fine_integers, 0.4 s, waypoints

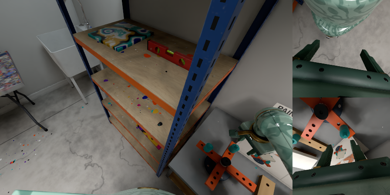R 320 -405 964, 4 -21 -98, 98 20 -1, 48. L 43 250 544, -9 -24 -97, -95 33 1, 110. Base. Camera 110 5 1492, 66 3 -75, 5 -100 0
32002,-40543,96428,18750,23064,-2077,4788,4320,24990,54369,16954,-23728,2121,11000,0,0,0

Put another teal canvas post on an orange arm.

23129,-44553,98877,19506,23474,-1426,4788,4300,24936,54401,16956,-23735,2118,11000,7,3,3
